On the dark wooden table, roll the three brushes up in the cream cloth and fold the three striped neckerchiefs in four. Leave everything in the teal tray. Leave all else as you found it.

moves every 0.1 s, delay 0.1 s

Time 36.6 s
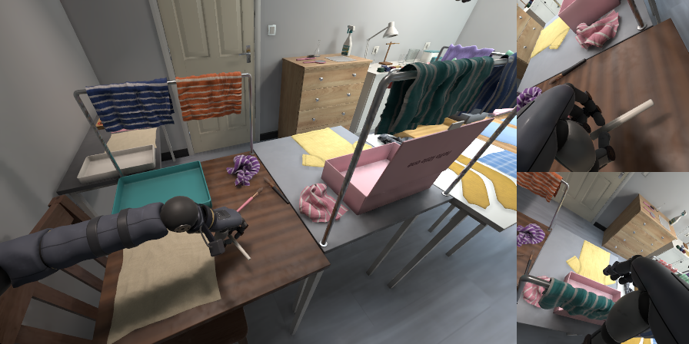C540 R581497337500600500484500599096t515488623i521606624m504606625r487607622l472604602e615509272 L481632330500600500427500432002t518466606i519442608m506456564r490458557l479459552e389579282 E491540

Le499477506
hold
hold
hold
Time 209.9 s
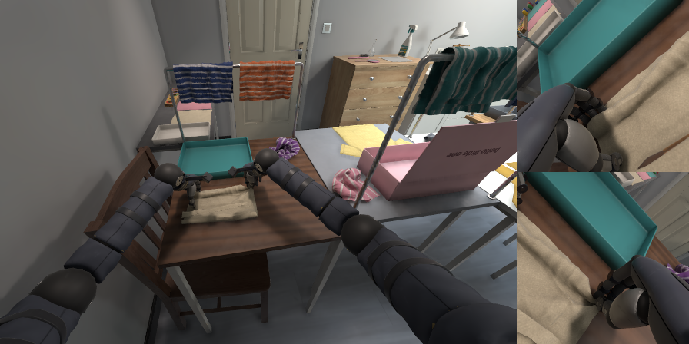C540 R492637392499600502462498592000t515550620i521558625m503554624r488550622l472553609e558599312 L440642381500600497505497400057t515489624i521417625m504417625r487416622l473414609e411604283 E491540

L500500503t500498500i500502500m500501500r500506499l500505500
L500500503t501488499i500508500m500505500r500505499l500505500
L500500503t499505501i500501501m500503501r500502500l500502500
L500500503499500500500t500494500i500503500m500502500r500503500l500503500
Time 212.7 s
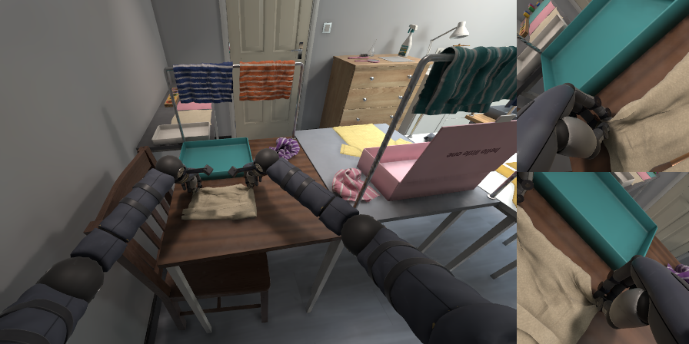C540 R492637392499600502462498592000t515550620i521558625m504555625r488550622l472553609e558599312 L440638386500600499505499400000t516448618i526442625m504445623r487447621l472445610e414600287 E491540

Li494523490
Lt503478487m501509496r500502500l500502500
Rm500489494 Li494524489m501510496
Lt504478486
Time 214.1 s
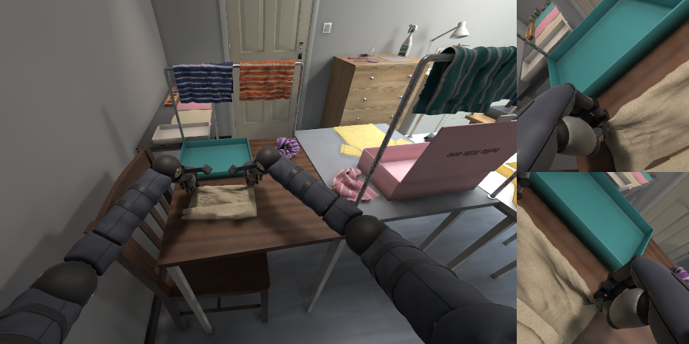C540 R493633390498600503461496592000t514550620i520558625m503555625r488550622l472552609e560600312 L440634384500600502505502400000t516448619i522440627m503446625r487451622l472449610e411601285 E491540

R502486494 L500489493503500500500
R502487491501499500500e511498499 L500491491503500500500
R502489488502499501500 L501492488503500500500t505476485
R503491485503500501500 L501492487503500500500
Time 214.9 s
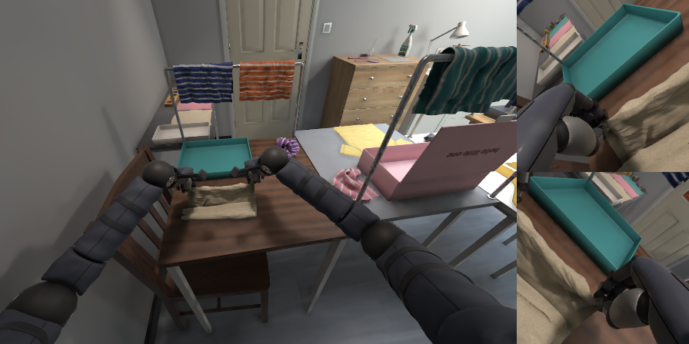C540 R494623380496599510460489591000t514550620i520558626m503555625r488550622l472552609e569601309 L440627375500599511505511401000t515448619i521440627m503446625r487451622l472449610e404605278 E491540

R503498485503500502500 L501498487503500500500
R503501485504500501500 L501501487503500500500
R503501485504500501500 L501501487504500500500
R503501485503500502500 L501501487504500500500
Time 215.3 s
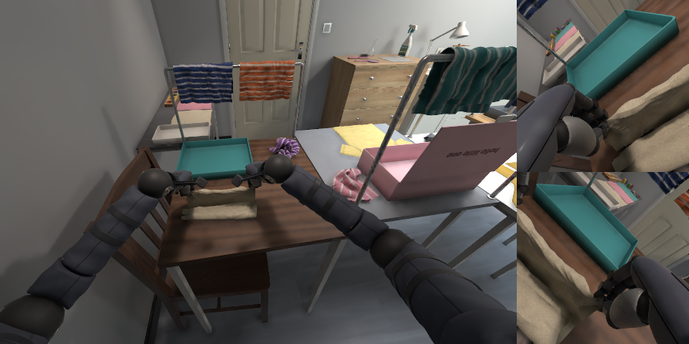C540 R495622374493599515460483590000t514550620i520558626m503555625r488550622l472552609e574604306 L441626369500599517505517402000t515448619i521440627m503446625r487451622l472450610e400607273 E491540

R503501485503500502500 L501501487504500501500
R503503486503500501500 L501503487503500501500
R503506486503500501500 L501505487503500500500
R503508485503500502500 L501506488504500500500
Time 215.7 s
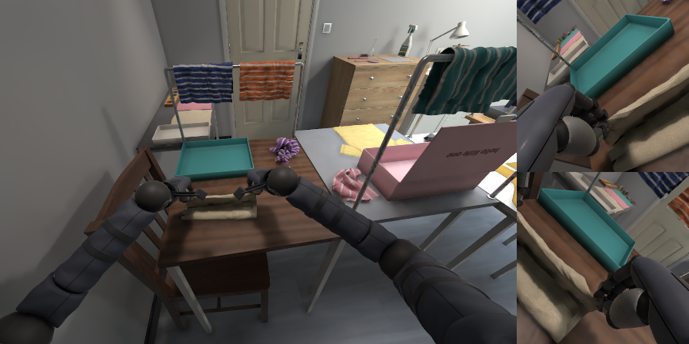C540 R496623368491598520461478589000t514550620i520558626m503555625r488550622l472552609e578608302 L441627364499598522505522403000t515448619i521440627m503446625r487451622l472450610e398610268 E491540

R503509485504500502500 L501507487504500500500
R502509485504500501500 L501507487504500500500
R503509485503500501500e510506489 L501507487504500500500
R503509487503500501500 L501507489503500500500
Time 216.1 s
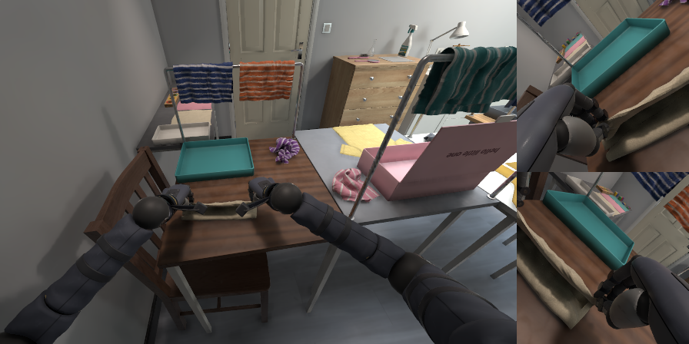C540 R497627362489596525462472588000t514550620i520558626m503555625r488550622l472552609e582612296 L442630359499596528505528404000t515448619i521440627m503446625r487451622l472450610e396613261 E491540

R502509489503500501500 L501506491503500500500
R502510490503500501500 L500506493503500501500
R502511490503500501500 L500507493503500501500
R502511490503500502500i499476489 L501507492503500500500
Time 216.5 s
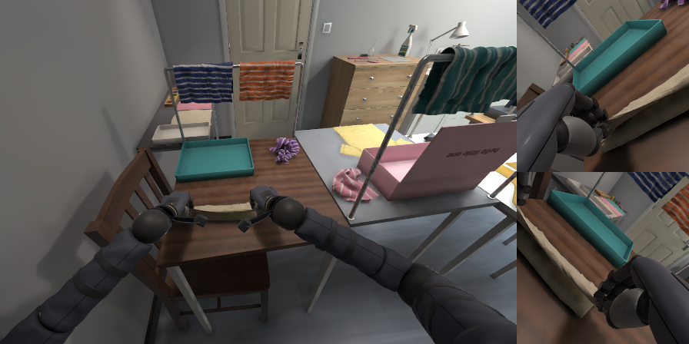C540 R498631357487595529462468587000t514550620i520558626m503555625r488550622l472552609e585615291 L443632355499595532504532405000t515448619i521440627m503446625r487451622l472450610e395615256 E491540

R502510490503500502500 L501507492503500500500
R502507493 L500505495
L500502498501500500500
hold
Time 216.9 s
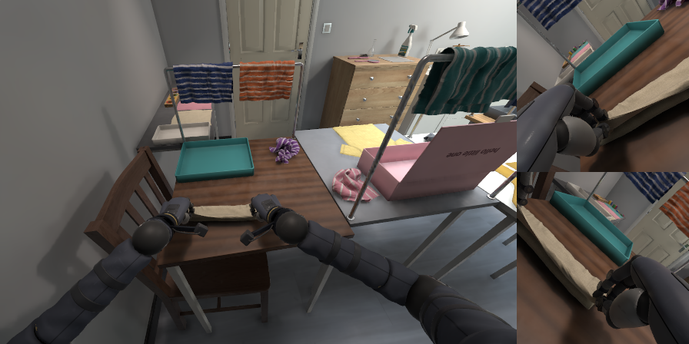C540 R498635354485593533463464586000t515550620i522558626m503555625r488550622l472552609e588618286 L443635353498593536504536407000t515448619i521440627m503446625r487451622l472450610e394617252 E491540

hold
R501503497501500500500 L500502497501500500500
R501505493502500501500 L500504493502500500500
R502507492502500501500 L500504491502500500500
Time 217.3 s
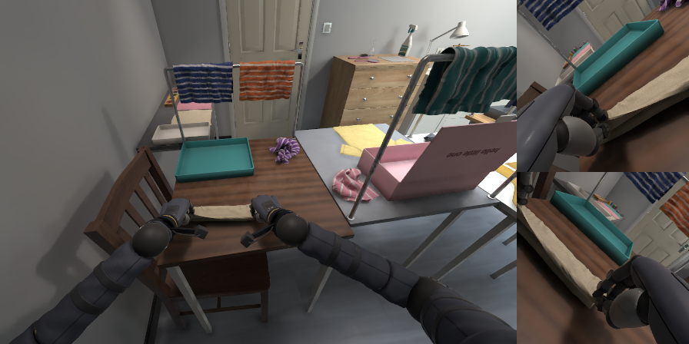C540 R499636353485593534463463585000t515550620i522558626m503555625r488550622l472552609e588618285 L443636352498593537504537407000t515448619i521440627m503446625r487451622l472450610e394617250 E491540

R502507492502500501500 L500504491502500500500
R502506493 L500505493502500500500
R501505494502500500500 L500505494502499500500
R501505495 L500504494502499500500
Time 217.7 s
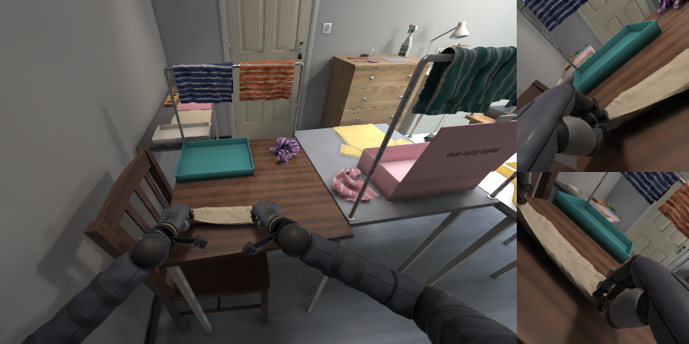C540 R499638350484592536463460584000t515550620i522558626m503555625r488550622l472552609e590620281 L443638348499592540504540408000t515448619i521440627m503446625r487451622l472450610e394619246 E491540

R501505495501500501500 L500504493
R501504495502500501500 L499504493502500501500e496499493
R502504495 L500504494
hold
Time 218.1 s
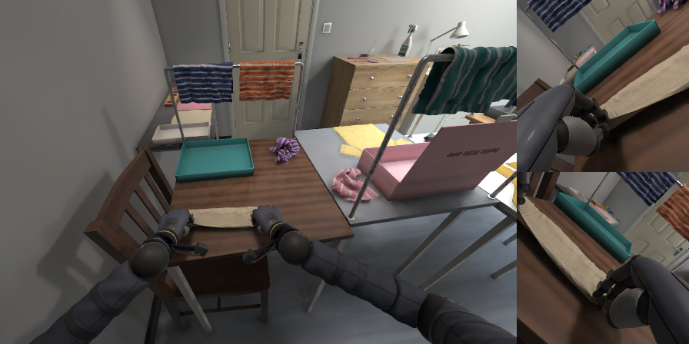C540 R499640348483591538464458583000t515550620i522558626m503555625r488550622l472552609e590621278 L444640346498591542504542409000t515448619i521440627m503446625r487451622l472450610e393620243 E491540

L500501499
hold
L499500500
Rt505527483i497477489 Lt505477485i498528488
R501499498496500498500t503518490i497482493m502493496r500502500l500503500 L499500497495500500500t503485492i498522491m502507496r500498500l500497500
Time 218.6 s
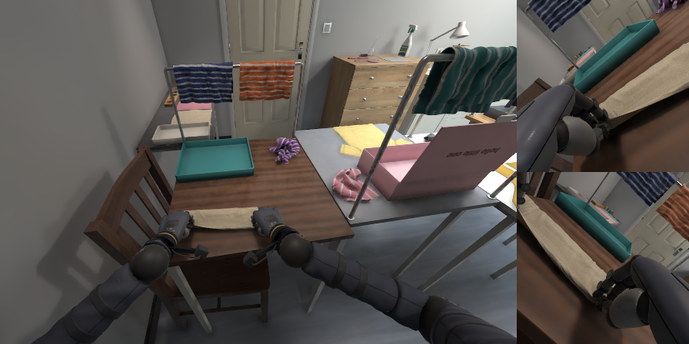C540 R499641347483591539464458583000t515550620i522558626m503555625r488550622l472552609e591621277 L444640345498591542504542409000t515448619i521440627m503446625r487451622l472450610e393620242 E491540

R501499497491500496500t501500499i498493497m501499498r500506500l500506500 L500500495490500499500t501502501i499511496m501501499r500493500l500494500
R501499498487500494500t500482504i499504500m501508500r500510500l500510500e495490520 L500500495487500499500t500520505i500497498m501491500r500490500l500488500
R502500497484500493500t500483504i500500499m500504500r500508500l500506500 L499501495485500499500t500518505i502502498m501495500l500494500
R501500495483500493500t500476504i500508500m500512501r500509500l500508500 L501501493484500500500t499528505i501494499m501488500r500488500l501491500
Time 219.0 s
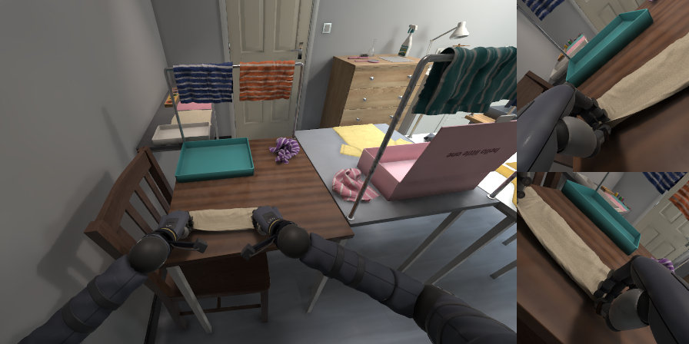C540 R500641346489596525462472588003t515542622i521559625m504559624r488558621l472560609e590620282 L444641343499596529505529404001t516457622i521440625m504442625r487443621l472441610e392618245 E491540

R500500492485500494500t500491501i500504500m500504500r500505500 L502500491485500500500t500511501i500497500m500496500r500494500
R501499490489500495500t500491500i500508500m500508500r500509500l500509500 L502500490489500499500t500508500i500493500m500493500r500492500l501492500
R502499488492500496500t500499500i500503500m500502500r500504500l501505500 L502500489492498499500r500495500l500493499
R502499488t500495500i500507500m500506500r500507500l501508500 L503500488
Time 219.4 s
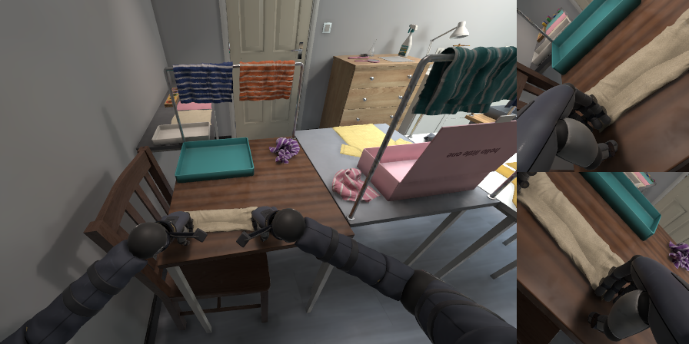C540 R501641341497600506460493592026t515526624i521566625m504567625r487567622l472568609e586617288 L444641338500600510506510401025t515474624i521435625m504434625r487434621l473433610e393616251 E491540

R503499488t500497500i500503500m500503500r500503500l500504500 L503500488499498500500l500497500
R503498489t500494500i500506500m500506500r500506500l500506500 L502500487501497500500
R502494491501500501500t500497500i500503500m500503500r500503500l500503500 L502497488504497501500
R500489497503501501500t500494500i500506500m500505500r500506500l500506500 L501491492507498501500
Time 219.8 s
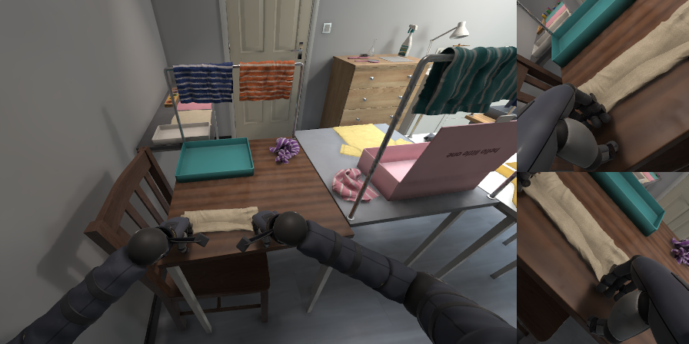C540 R502640336498600504460496592036t515521624i521572625m504573625r487573622l472575609e586617288 L445641333499600509510509401028t515475624i521432625m504432625r487431621l473429609e393617249 E491540

R498484504504502502500t500497500i500503500r500503500l500503500 L499485497508498501500
R493482513503501502500t500494500i500505500m500505500r500506500l500505500 L495478508510499501500
R488482520502500501500t500497500i500503500r500503500 L491473518511500501500
R484484525501501500500t500495500i500505500m500505500r500505500l500505500 L487471527511500501500e494491510
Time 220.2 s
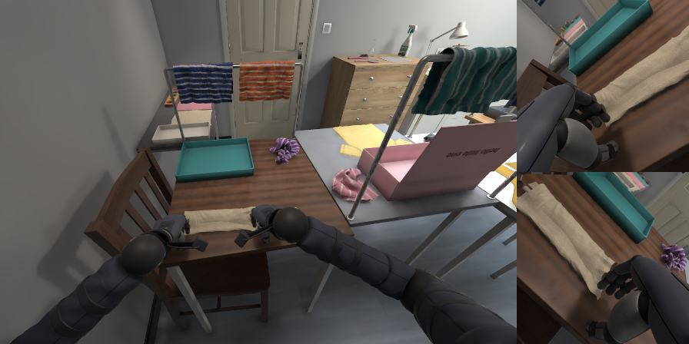C540 R500634340496600509462490592047t515516624i521577625m504578625r487578622l472580610e585617289 L444633334497597522511523403028t515475624i521432625m504432625r487431621l473429609e392617247 E491540

R481488528501502500500i500503500m500503500 L486471532511500501500e495490513
R478492528501502500500t500494500i500505500m500505500r500505500l500505500 L487473531511500501500e497492512
R479495525500502500500t500496500 L489477526510500501500e499493510
R487498515 L493486515
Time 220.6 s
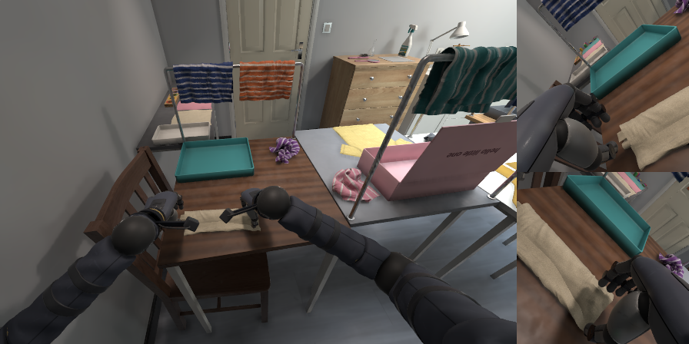C540 R492629351496599510464490593057t515511624i521582625m504583625r487583622l472586610e575614297 L438621347496593538511538408028t515475624i521432625m504432625r487431621l473429609e390613251 E491540

hold
hold
R501499499
hold
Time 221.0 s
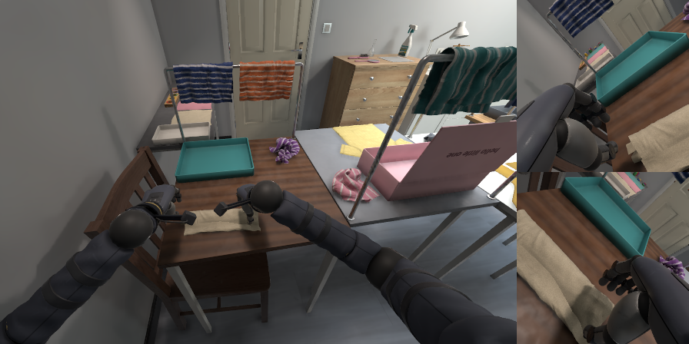C540 R490629354496599509465490593060t515510624i521584625m504584625r487584622l472587610e571613300 L437619350496591540511541409028t515475624i521432625m504432625r487431621l473429609e389612253 E491540

L500500500
Rt500498500i500502500m500502500r500502500l500502500 L497493503501499500500t500501500i500499500m500499500r500499500l500499500
R502500499 L491481507502498501500
R503500498t500496500i500504500m500504500r500504500l500503499 L487473510502497501500t500502500i500498500m500498500r500498500l500498500
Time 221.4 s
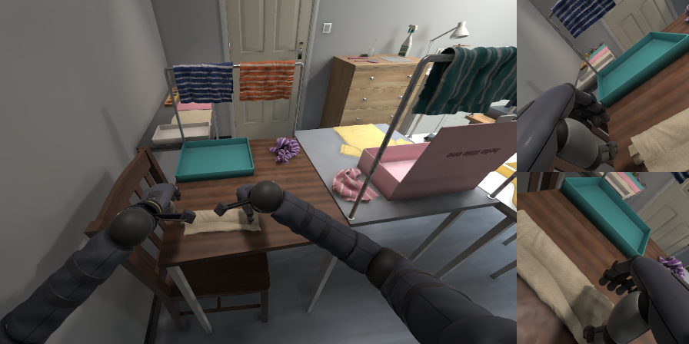C540 R490629354496599510465490593061t515509624i521585625m504585625r487585622l472588609e571613300 L436617351495591541511541410029t515475624i521432625m504431625r487430621l473429609e389612253 E491540

R502500498 L485470511502497500500r500499500
R502500498499500500500t500496500i500504500m500504500r500504500l500503499 L485470512502497500500t500502500i500498500m500498500r500498500l500498500
R502500498 L485470512502497500500
R498501497499501499500t500497500i500503500m500503500r500503500l500505498 L487469513503497501500i500498500
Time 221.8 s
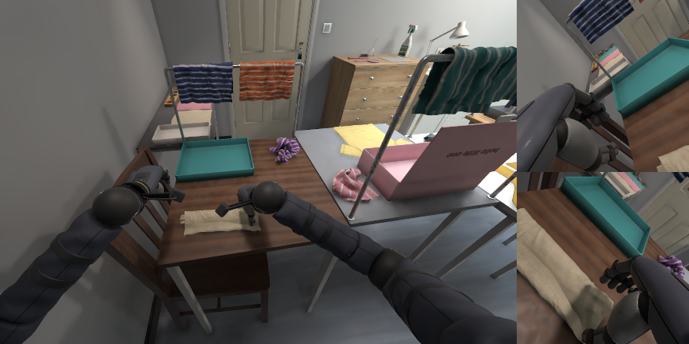C540 R491629353496599509465490593068t515505624i521588625m504588625r487589622l473588609e572613299 L430605355493590543515544411032t515477624i521430625m504429625r487429622l473427609e388607258 E491540

R491502494498501499500 L489467515503498501500
R484502492498501499500t500497500i500502500m500503500r500503500l500503499 L490465517503499501500t500501500m500499500r500499500l500499500
R482503492498502499500e484500504 L491464517503499501500e500482520
R483503492t500497500i500502500m500502500r500502500l499505498 L491464517503498500500t500502500i500499500m500499500r500499500l500499500e500481519
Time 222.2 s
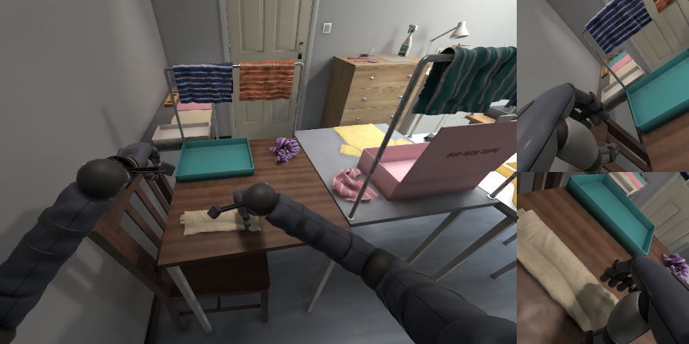C540 R486630350497600506466493594075t515502625i521592625m504592625r487593622l473592608e568614299 L425589363490588547517548414035t515478624i521428625m504428625r487427622l473426609e388602265 E491540

R483503492498501500500i500502500 L492464518504498500500l500499500
R483503491498502500500t500498500i500503500m501502500r500502500l500502499 L492465518504499501500m500499500r500499500l500499500
R483502491498502499500 L492465517503499501500i500499500
R483503492t500498500i500502500m500503500r500503500l500504499 L491464517503499501500t500501500m500499500r500499500l500499500
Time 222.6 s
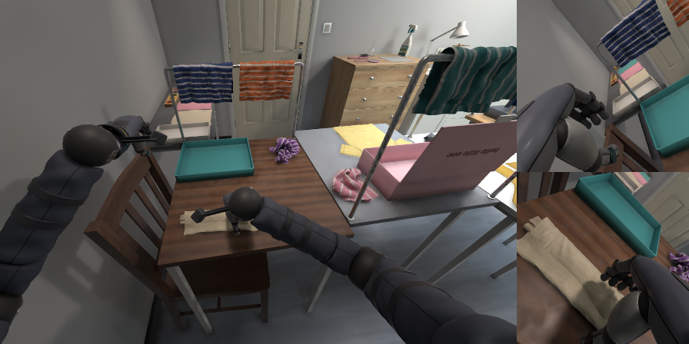C540 R479631346498600504469496595080t515499624i521594626m504594625r487595622l473594608e561614300 L421574371489585551518552417037t515479624i521427625m504427625r487427622l472425609e389594274 E491540

R483503492498501499500m500502500 L491464517503499501500
R483503491498502499500t500498500i500502500m500502500r500502500l500504498 L491465518504499501500t500501500i500499500m500499500r500499500l500499500
R483503491 L491465518504499500500
R485504493498501500500m500501500l500501500 L494473513503499500500
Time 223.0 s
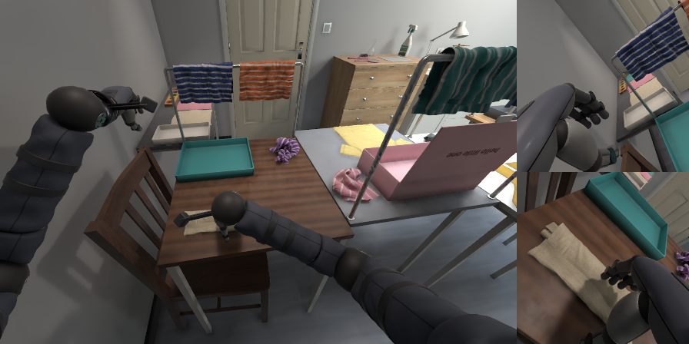C540 R471632343500600501471499596085t515497624i521597626m504597625r487597622l472598606e553614300 L417558379487583555519556419039t515480624i521426625m504426625r487426622l472424610e392585281 E491540

R489507495497502500500 L497486506
R492509496498502499500
R493511496498501499500
R493510496498501500500
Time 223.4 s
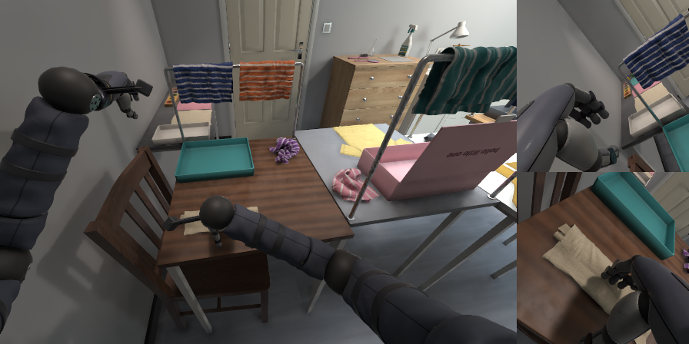C540 R467635340501600498473502596086t515496624i521597626m504597625r487597622l472598606e547615299 L416553381487582556520558421039t515480624i521426625m504426625r487425622l472424610e393581285 E491540

R493510496498502500500
R495508497
R498507498
R500505499499500500500
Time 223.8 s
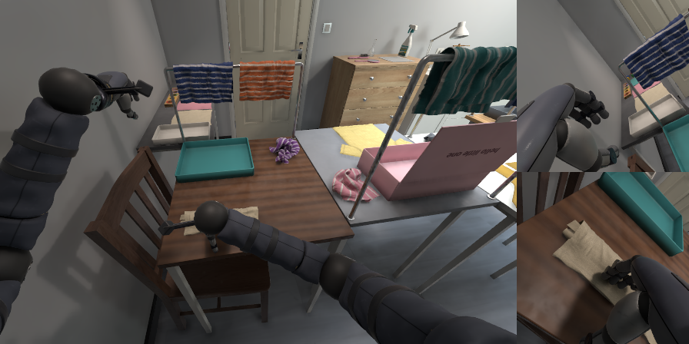C540 R464639339501600496475504597086t515497624i521597626m504597625r487597622l472598606e545616298 L416553381487582556520558421039t515480624i521426625m504426625r487425622l472424610e394581284 E491540

R500505500
R500504498500500500500
R501502495
R502500493
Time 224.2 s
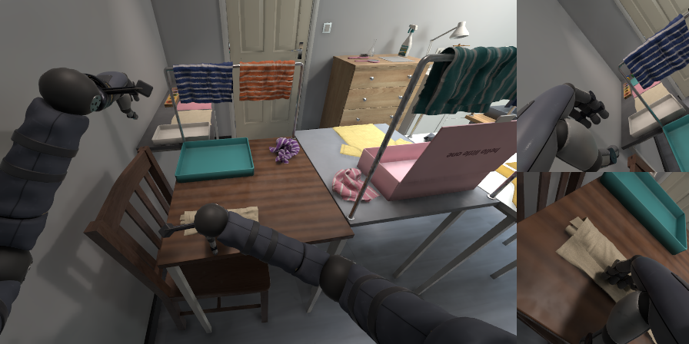C540 R464641338501600495475505597086t515497624i521597626m504597625r487597622l472598606e545617297 L416553381487582556520558421039t515480624i521426625m504426625r487425622l472424610e393581284 E491540

R502500492
R501500492
R501500492
R501500494e502500501
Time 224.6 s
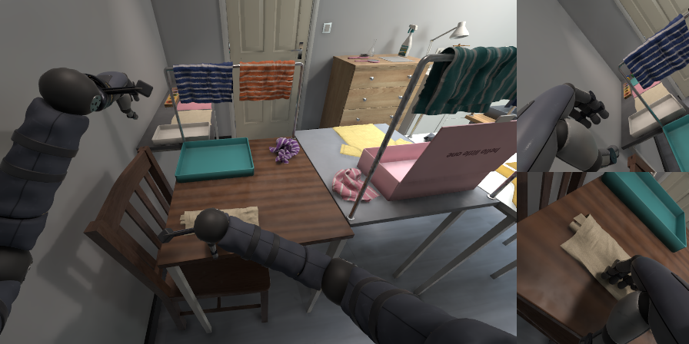C540 R465641335501600495475505597086t515497624i521597626m504597625r487597622l472598606e546618296 L416553381487582556520558421039t515480624i521426625m504426625r487425622l472424610e393581284 E491540

hold
hold
hold
hold
R500495499
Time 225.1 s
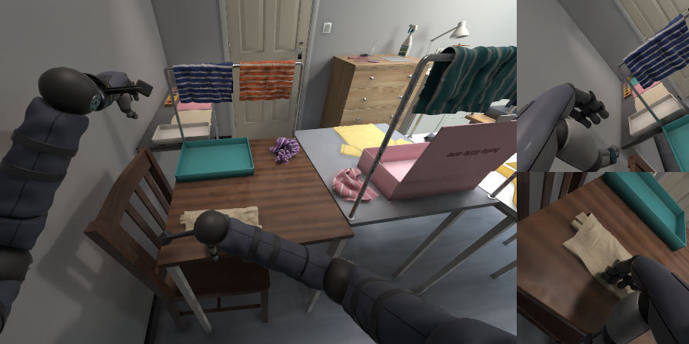C540 R465641334501600495475505597086t515497624i521597626m504597625r487597622l472598606e546618296 L416553381487582556520558421039t515480624i521426625m504426625r487425622l472424610e393581285 E491540

R500490501r500498500l500498501
R499485512501502500500t501507501i499496500m500498500r500495500l500495502
R498484524502504500500t500503500i500497500m500496500r500497500l500498501
R500490533502506500500i500499500m500499500r500496500l500497501
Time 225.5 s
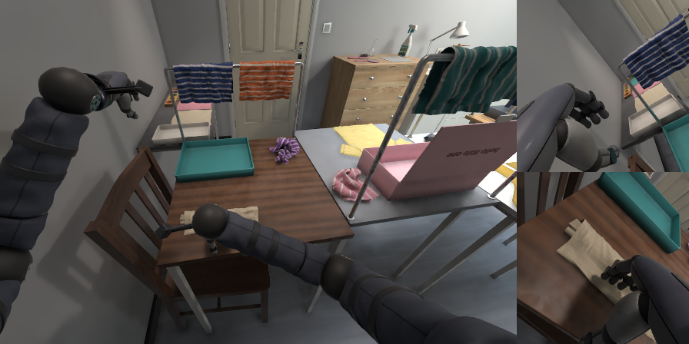C540 R465636337501600496477504597081t515499625i521595626m504596625r487594622l472595607e545616298 L416553381487582556520558421039t515480624i521426625m504426625r487425622l472424610e393581285 E491540

R502496538502507501500t500512500i500494500m500496500r500496500l500497501
R503499540503508501500t500502500i500497500m500496500r500497500l500499500
R503499539503508501500t500503500i500496500m500495500r500497500l500498501
R502505530502505500500t500500499m500499500e496490508
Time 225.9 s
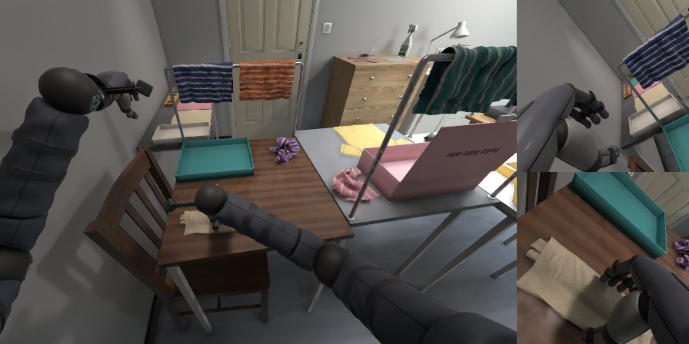C540 R466635354500600499487501599071t515506625i521590626m504592625r487590622l472593608e542612301 L416553381487582556520558421039t515480624i521426625m504426625r487425622l472424610e393581284 E491540

R501510520t501515499i500492500m500497500
R501511510t500504500i500497500
R500510502t500497500i500500499
R500510499i500503500
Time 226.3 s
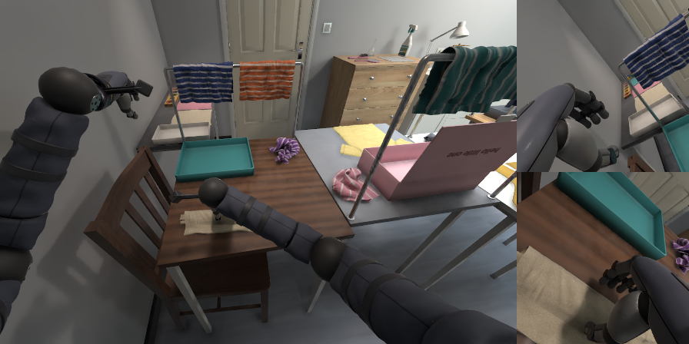C540 R466639361500600500490500600060t515513625i521586626m504589625r487589622l472591609e540609304 L416553381487582556520558421039t515480624i521426625m504426625r487425622l472424610e394581284 E491540

R500509500
hold
Rt500499500
hold
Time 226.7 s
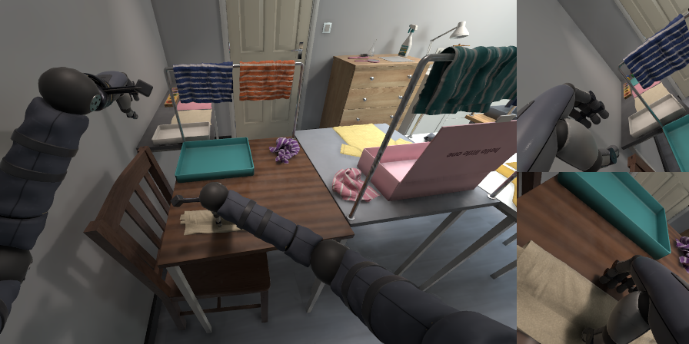C540 R466641361500600500490500600068t515506624i521588626m504588625r487589622l472591609e541610303 L416553381487582556520558421039t515480624i521426625m504426625r487425622l472424610e394581284 E491540

hold
R500498500t500501500i500499500m500499500r500499500l500499500
R500496500t500503500i500497500m500496500r500496500l500496501
Rt500504500i500499500m500499500r500495500l500495500
Rt500508500i500497500m500498500r500495500l500495500
Rt500501500i500499500r500496500
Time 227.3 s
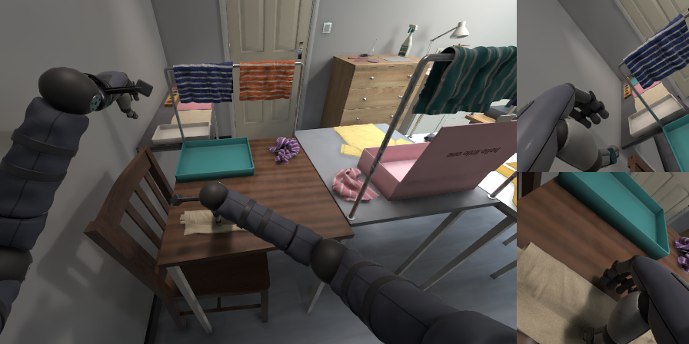C540 R466640361500600500490500600063t515508624i521586626m504586625r487586622l473587609e540610303 L416553381487582556520558421039t515480624i521426625m504426625r487425622l472424610e394581284 E491540

Rt500505500i500497500m500497500r500496500l500497500
R500500501t500499500i500500499m499500500r500498500l500499500
Rt500505500i500498500m500499500r500498500l500499500
Rt500499500i500498500m500498500r500501500l500502500
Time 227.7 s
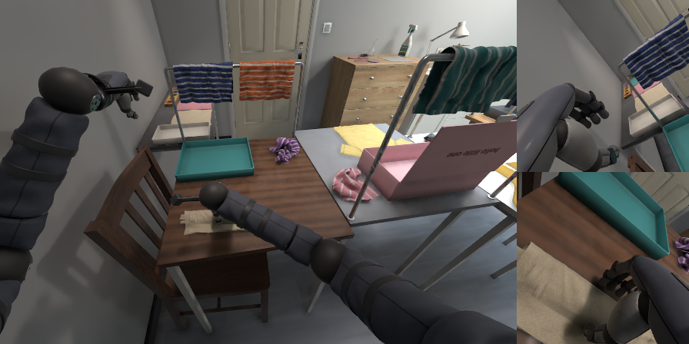C540 R466640361500600500490500600057t515512624i521584625m504584625r487581622l473583609e540610303 L416553381487582556520558421039t515480624i521426625m504426625r487425622l472424610e394581285 E491540

Rt500503500m500499500r500498500l500498500
R500501500t500499500i500498500m500497500r500501500l500501500
R500502500t500504500i500498500m500499500r500497500l500496500
R500503500t500501500i500498500m500497500r500501500l500501500
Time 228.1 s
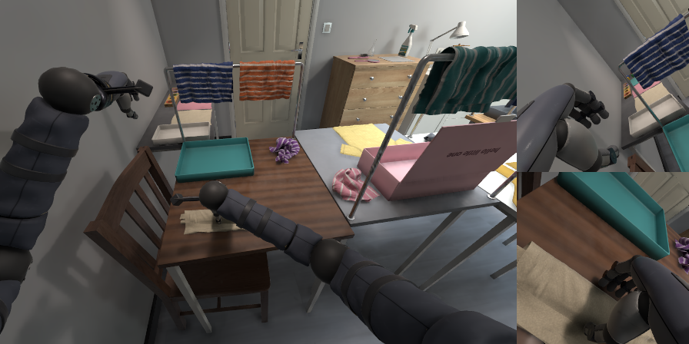C540 R466641362500600500490500600055t515513625i521582625m504583625r487580622l472582609e540610303 L416553381487582556520558421039t515480624i521426625m504426625r487425622l472424610e394581285 E491540

R500503500t500504500i500498500m500499500r500497500l500496500
Rt500499500i500499500m500499500r500501500l500501500
Rr500501500l500501500
hold
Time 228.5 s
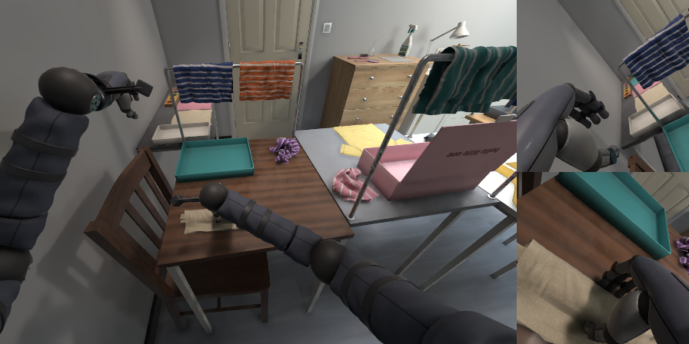C540 R466641362500600500490500600052t515514625i521580625m504581625r487579622l472581609e540610303 L416553381487582556520558421039t515480624i521426625m504426625r487425622l472424610e394581285 E491540

hold
hold
R501500499t500505500i500495500m500495500r500495500l500495500
hold
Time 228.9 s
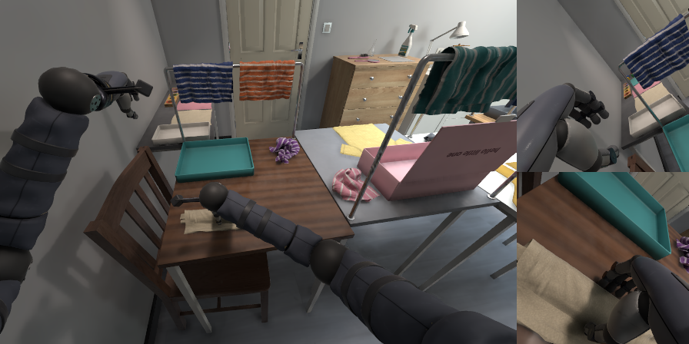C540 R466642362500600500490500600052t515513625i521580625m504581625r487580622l472582609e540610303 L416553381487582556520558421039t515480624i521426625m504426625r487425622l472424610e394581285 E491540

Rt500505500i500495500m500495500r500495500l500495500
Rt500505500i500495500m500495500r500495500l500495500
Rt500501500i500495500m500495500r500495500l500495500
Ri500494500m500494500r500495500l500495500
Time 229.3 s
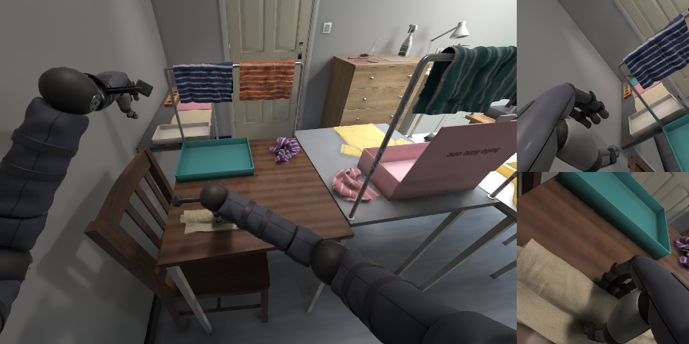C540 R466642361500600500490500600049t515513625i521577626m504577626r487574622l472575609e541610303 L416553381487582556520558421039t515480624i521426625m504426625r487425622l472424610e394581285 E491540

Ri500494500m500494500r500494500l500495500
Rt500501500i500493500m500494500r500494500l500495500
Ri500493499m500493499r500494500l500495500
Ri500492499m500493499r500493499l500495500
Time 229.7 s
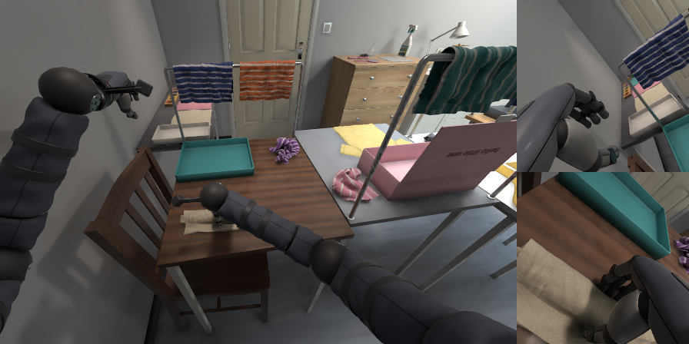C540 R466641362500600500490500600048t515510625i521573626m504572626r487570622l472570609e541610303 L416553381487582556520558421039t515480624i521426625m504426625r487425622l472424610e393581285 E491540

Rt500502499i500492499m500493499r500493499l501495500
Rt500501500r500493499l501494500
Ri500494500m500494500l500495500
Ri500494500m500494500r501494500l500495500
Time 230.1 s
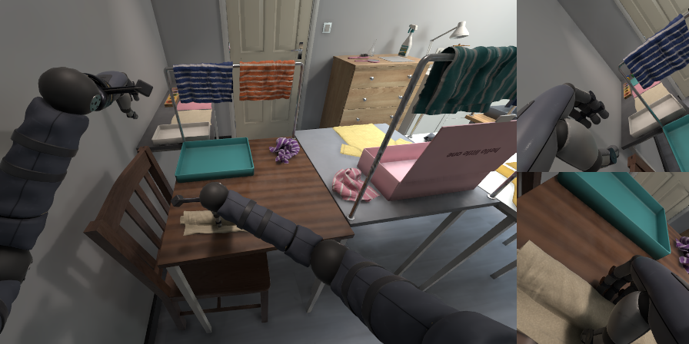C540 R466641361500600500490500600048t516504624i521567626m504566626r487563622l473562609e541610303 L416553381487582556520558421039t515480624i521426625m504426625r487425622l472424610e393581285 E491540

Rt499503500i500494500m500494500r501494500l500495500
Ri500492499m500493499r500494500l500495500
R500501499t499503500i500491499m500492499r500493499l500495500
Ri500493499m500492499r500493499l500495500
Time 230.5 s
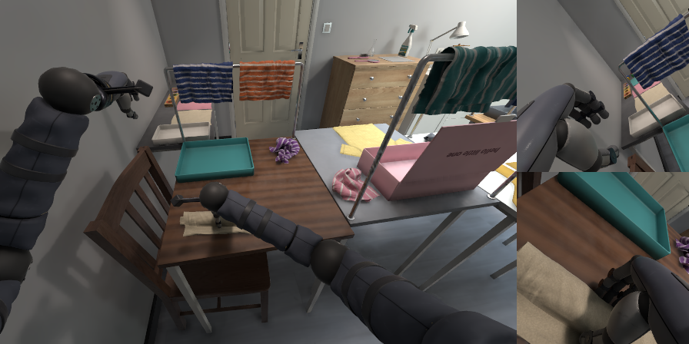C540 R466641362500600500490500600047t516501624i521563626m504562627r487559623l472557609e540610303 L416553381487582556520558421039t515480624i521426625m504426625r487425622l472424610e393581285 E491540

Rt499503500i500497499m500492498r501492499l500494500
Rt499506500i499495498m501496498r501495499l501500500
Rt499512501i499493498m501496498
Rt498514501i499492498m501496498l500503500
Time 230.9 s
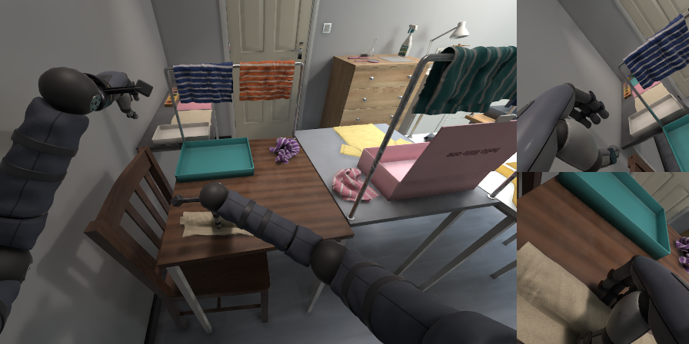C540 R466641361500600500490500600047t517498624i521560626m504559627r487555623l473552609e540610303 L416553381487582556520558421039t515480624i521426625m504426625r487425622l472424610e393581285 E491540

Rm500496498r500496498
Ri500493498
hold
hold
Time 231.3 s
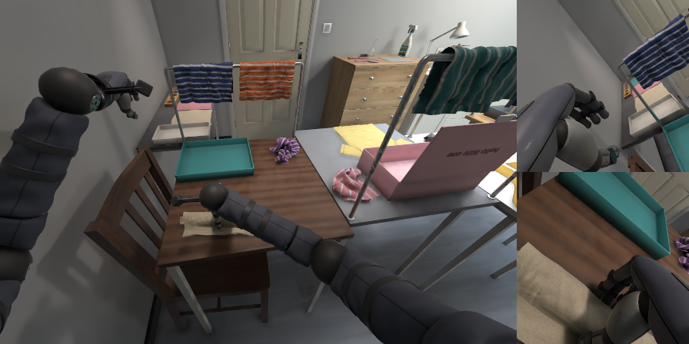C540 R466641361500600500490500600046t517498624i521560626m504558626r487554622l472554609e540610303 L416553381487582556520558421039t515480624i521426625m504426625r487425622l472424610e393581285 E491540

Rr501497499
hold
hold
hold
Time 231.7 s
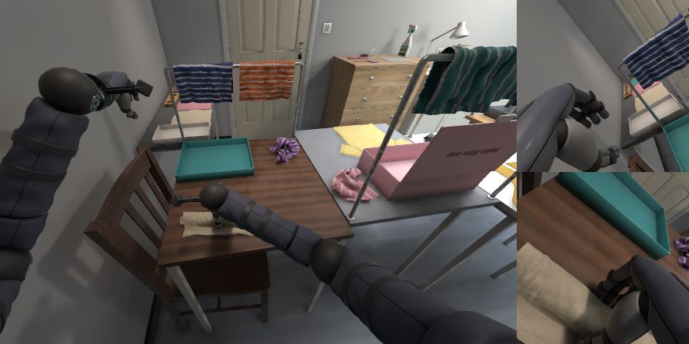C540 R466641361500600500490500600046t517498624i521560626m504558626r487554622l472554609e540610303 L416553381487582556520558421039t515480624i521426625m504426625r487425622l472424610e393581285 E491540

hold
hold
hold
hold
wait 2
